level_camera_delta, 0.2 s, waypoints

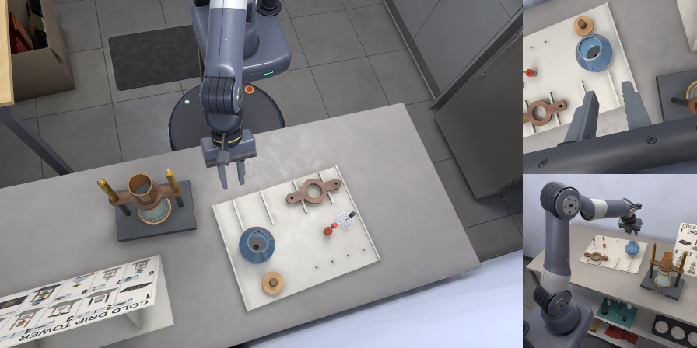R 8 818 310, 13 89 -44, -96 -1 -29, 30. Base. Camera 1103, 8 92 37, 100 -9 0

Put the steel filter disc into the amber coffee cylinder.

R577535498500485500500 B500500500
